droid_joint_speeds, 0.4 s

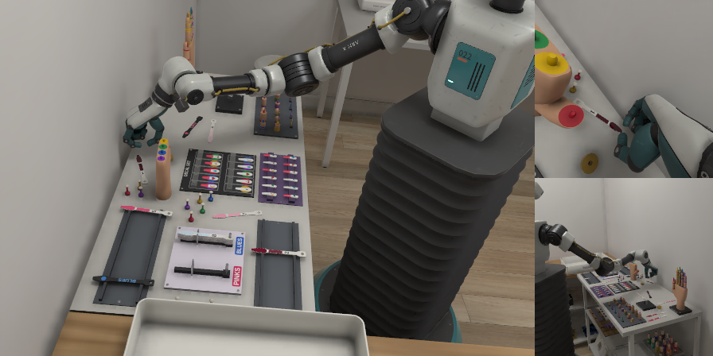R joints 27 42 66 31 -61 12, 518 -597 39, -3 1 -100, 90 -44 -3, 4, tips 18 33 106, 18 61 108, 7 44 74, -10 40 66, -21 39 60. Torso joints 312. Base. Camera 1146 337 854, -61 -49 -63, -69 72 11

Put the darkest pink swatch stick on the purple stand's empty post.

[0.02, -0.08, -0.21, 0.00, 0.18, -0.09, 0.96, 0.000, 0.000, 0.000, 0.000, 0.000, 0.000, 0.000, 0.000, 0.000, 0.000, 0.000, 0.000, 0.000, 0.000, 0.000, 0.000, 0.000, 0.000, 0.000]
